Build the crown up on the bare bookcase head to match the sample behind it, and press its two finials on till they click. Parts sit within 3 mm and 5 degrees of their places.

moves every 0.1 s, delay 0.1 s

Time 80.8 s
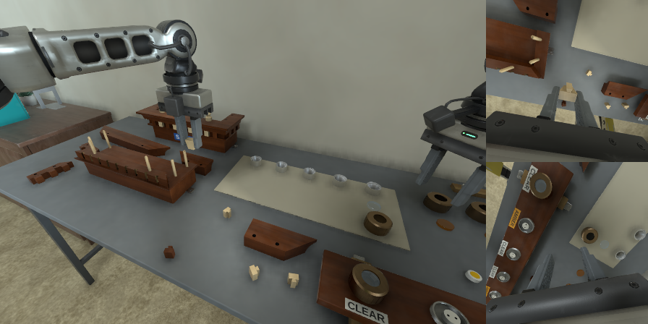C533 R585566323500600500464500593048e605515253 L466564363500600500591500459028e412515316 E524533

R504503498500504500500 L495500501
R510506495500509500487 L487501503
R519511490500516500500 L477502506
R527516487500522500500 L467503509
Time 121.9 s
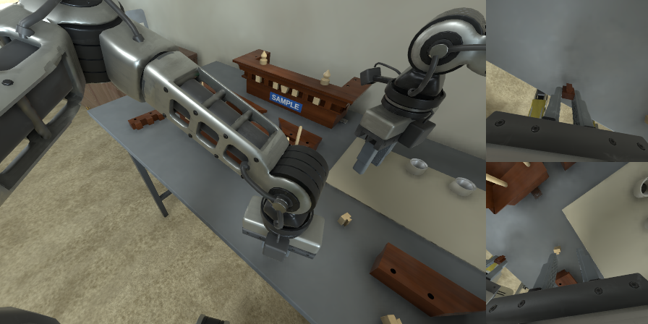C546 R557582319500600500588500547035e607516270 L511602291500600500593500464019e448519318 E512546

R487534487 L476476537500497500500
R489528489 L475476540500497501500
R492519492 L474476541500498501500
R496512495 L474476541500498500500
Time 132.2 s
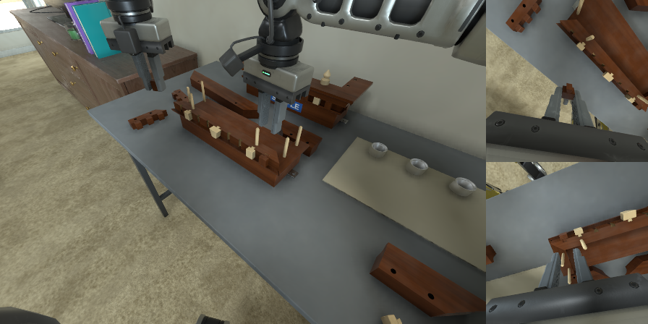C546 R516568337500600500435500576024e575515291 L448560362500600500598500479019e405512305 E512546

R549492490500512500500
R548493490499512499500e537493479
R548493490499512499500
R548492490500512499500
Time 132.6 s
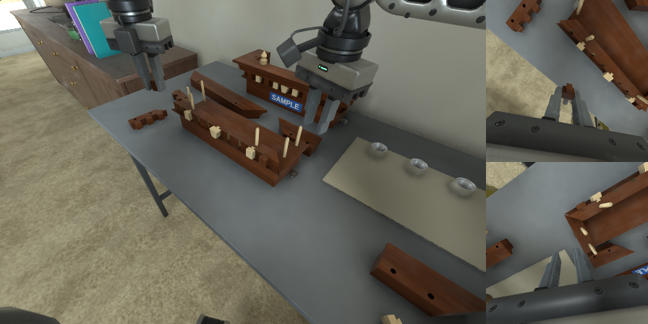C546 R537564333500600500450500587024e592513282 L448560362500600500598500479019e405512305 E512546

R546493490500511500500
R542494491500510500500
R533495493500509499500
R522497495500506499500
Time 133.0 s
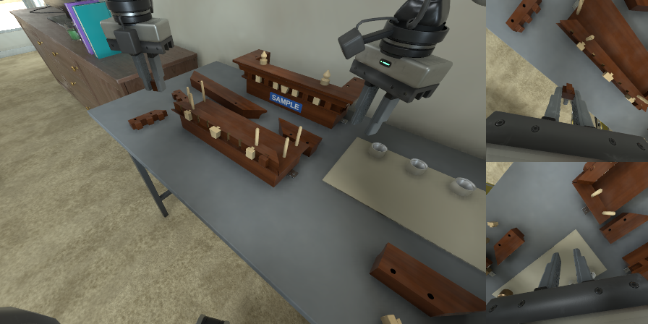C546 R557561329500600500465499594024e603513272 L448560362500600500598500479019e405512305 E512546

R511498498
R504499499499501500500
hold
R500500500500500500500
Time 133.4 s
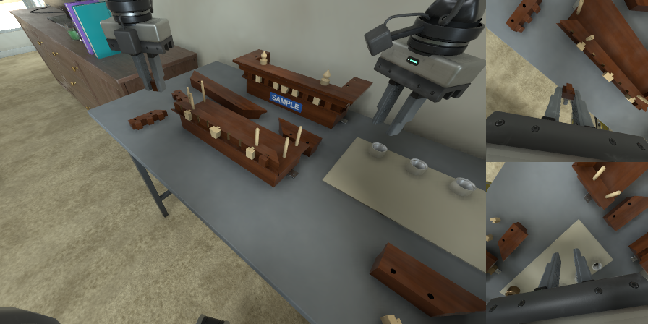C546 R561561327500600500469500595024e605513271 L448560362500600500598500479019e405512305 E512546

hold
B497500500
B491500500
B481500500
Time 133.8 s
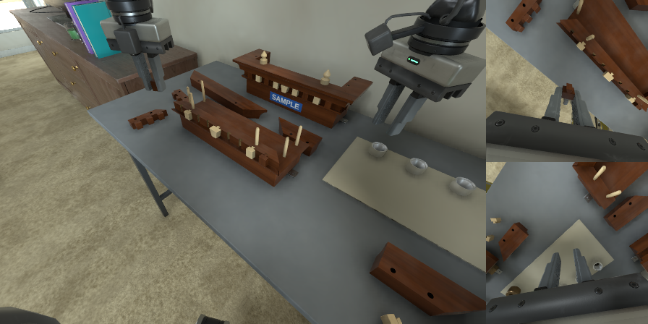C546 R561561327500600500469500595024e605513270 L448560362500600500598500479019e405512305 E512546

B470500501
B461500501
B453500501
B446500502
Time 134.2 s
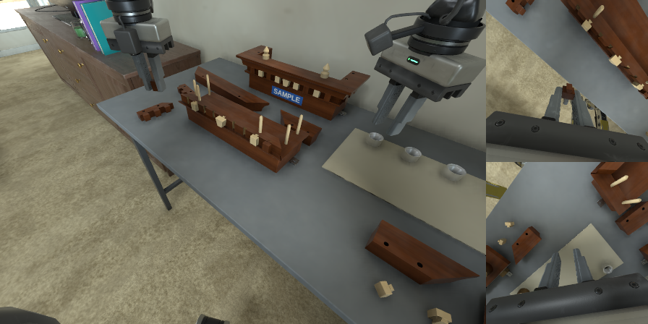C546 R561561327500600500469500595024e605513270 L448560362500600500598500479019e405512305 E512546

B441500502
B437500502
B434500502
R500500500 B433500502
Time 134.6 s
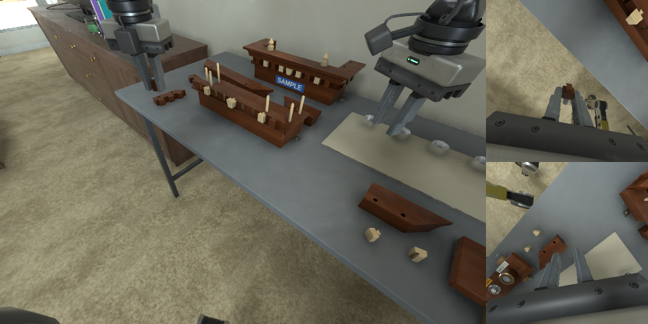C546 R561561327500600500469500595024e605513271 L448560362500600500598500479019e405512305 E512546

B434500501
B436500501
B440500502
B445500502
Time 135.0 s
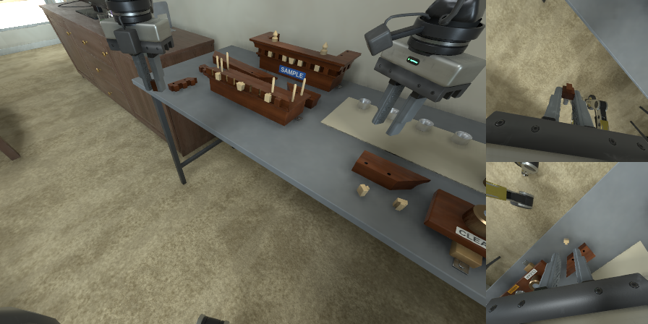C546 R561561328500600500469500595024e605513271 L448560362500600500598500479019e405512306 E512546

B451500501
B459500501
B468500501
B477500501
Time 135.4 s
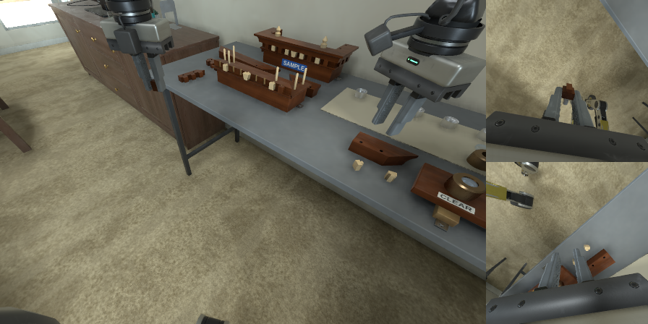C546 R561561328500600500469500595024e605513271 L448560362500600500598500479019e405513306 E512546

B487500500
hold
hold
hold
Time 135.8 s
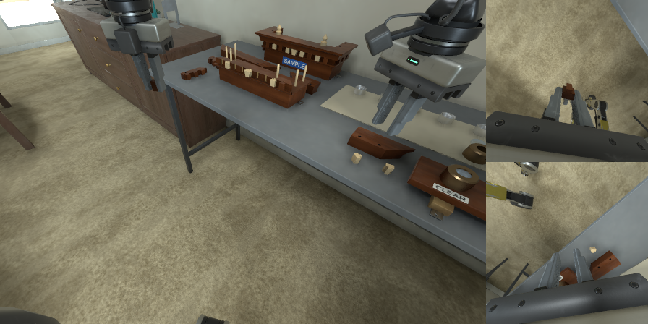C546 R561561328500600500469500595024e605513271 L448560362500600500598500479019e405512305 E512546

hold
hold
hold
hold
B505500495
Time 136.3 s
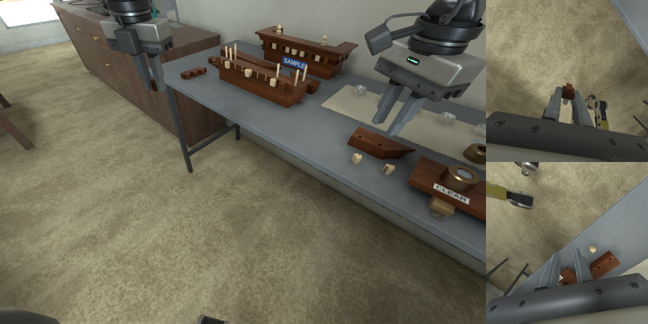C546 R561561328500600500469500595024e605513271 L448560362500600500598500479019e405512305 E512546

B515500483
B528499469
R502501501 L502501502 B539498457
B549498447
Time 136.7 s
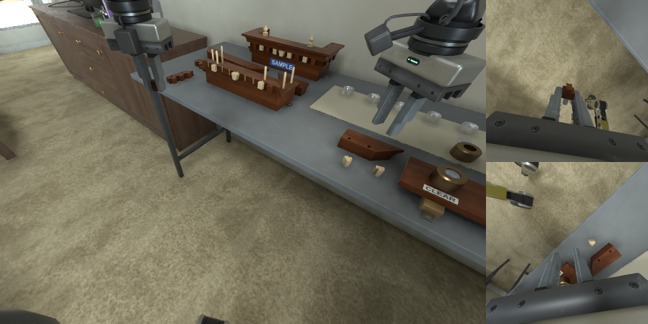C546 R561561327500600500469500595024e605513271 L449560362500600500598500479019e405512306 E512546

B556497439
R501501501 L501501501 B561496433
B563496430
B562496430
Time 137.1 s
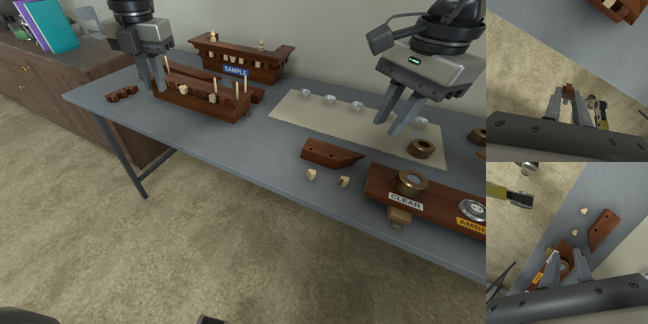C546 R562561327500600500469500595024e605513270 L449560362500600500598500479019e405512306 E512546

B559496434
B555497440
B547498447
B538498457
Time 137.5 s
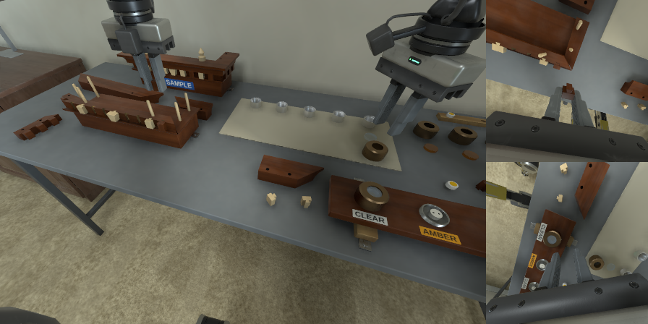C546 R561561327500600500469500595024e605513270 L449560362500600499598500479019e405512305 E512546

B527499470
R499499499 L499499499 B514500484
R497499500 L497499499
hold
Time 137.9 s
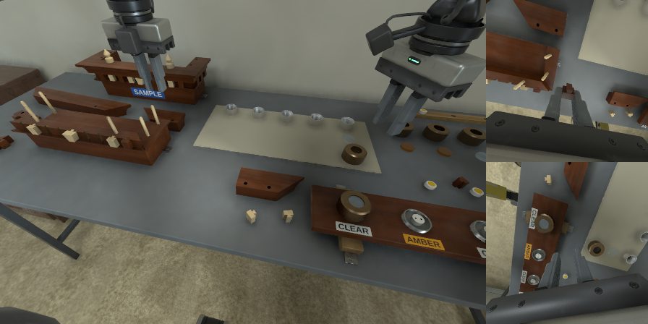C546 R561561328500600500469500595024e605513271 L448560362500600499598500479019e405512305 E512546

hold
hold
hold
hold
